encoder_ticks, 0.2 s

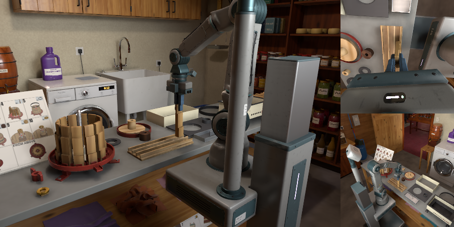R joints -19 -9 -17 133 -4 56 85, 352 -1 945, 0 -1 -100, -99 -16 0, 9. Torso joints 402. Base. Camera -539 772 1265, 74 -61 -28, -63 -78 1
1832,1945,1852,3558,2006,2683,3016,9,402,0,0,2048

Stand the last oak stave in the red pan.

1780,1939,1921,3559,2025,2692,3028,0,402,0,0,2048
